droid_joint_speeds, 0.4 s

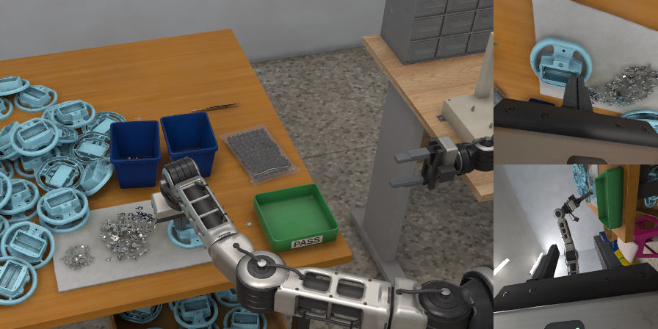R joints 74 31 -85 85 -8 36 -8, 489 73 134, 0 100 0, 0 0 -100, 60. L joints 87 63 -83 54 92 -74 -9, 548 540 44, 33 -4 -94, -1 100 -5, 1. Torso joints 221. Camera -650 806 1304, 71 -24 -66, -30 -95 3

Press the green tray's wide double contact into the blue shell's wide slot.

[0.00, 0.00, 0.00, 0.01, 0.00, 0.00, 0.00, 0.45, 0.07, -0.05, -0.05, 0.01, -0.14, -0.10, 0.10, 0.89, 0.000]
